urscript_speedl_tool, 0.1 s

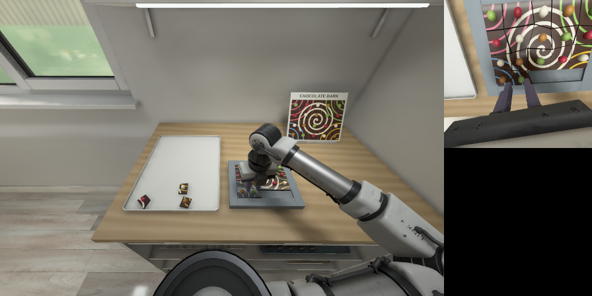R 112 464 303, 0 100 0, 99 0 15, 25. Base. Head -8 42. Camera 534, 0 67 74, 100 0 0

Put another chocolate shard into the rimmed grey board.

speedl(in_tool([0.025, -0.206, -0.041, 0.01, 0.01, -0.08]), a=5)
rq_move(197)
set_base([0.000, 0.000, 0.00])
set_head([0.00, 0.00])
